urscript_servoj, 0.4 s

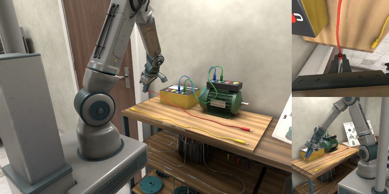R joints 22 22 32 121 38 28 60, 522 146 107, 22 50 -84, -97 -1 -25, 10. Torso joints 523. Camera -292 -500 406, 74 59 -31, 61 -79 -6
servoj([0.3840, 0.3884, 0.5504, 2.1081, 0.6639, 0.4939, 1.0399])
rq_move(231)
set_torso([0.523])

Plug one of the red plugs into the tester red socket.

servoj([0.2405, 0.2720, 0.4561, 2.0760, 0.3942, 0.5273, 1.1050])
rq_move(254)
